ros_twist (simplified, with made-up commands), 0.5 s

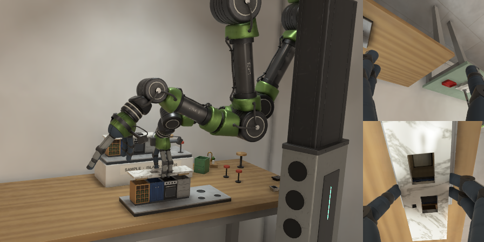R 410 184 136, 0 -1 -100, -94 34 0, 66, tips 0 -41 145, 12 42 147, -12 42 147. L 263 541 273, 40 7 -91, -17 98 0, 126, tips 0 75 145, 12 -74 147, -12 -74 147. Base. Camera -629 1223 580, 66 -73 -17, -73 -68 4

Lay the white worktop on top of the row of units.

right_twist: {linear: {x: 0.001, y: -0.002, z: -0.015}, angular: {x: 0.00, y: 0.00, z: 0.00}}
right_gripper: {position: 0.051}
right_thumb: {thumb_x: 0.000, thumb_y: 0.000, thumb_z: 0.000}
right_index: {index_x: 0.000, index_y: 0.000, index_z: 0.000}
right_middle: {middle_x: 0.000, middle_y: 0.000, middle_z: 0.000}
left_twist: {linear: {x: 0.000, y: -0.001, z: 0.000}, angular: {x: 0.00, y: 0.00, z: 0.00}}
left_gripper: {position: 0.126}
left_thumb: {thumb_x: 0.000, thumb_y: 0.000, thumb_z: 0.000}
left_index: {index_x: 0.000, index_y: 0.000, index_z: 0.000}
left_middle: {middle_x: 0.000, middle_y: 0.000, middle_z: 0.000}
cmd_vel: {linear: {x: 0.000, y: 0.000}, angular: {z: 0.000}}
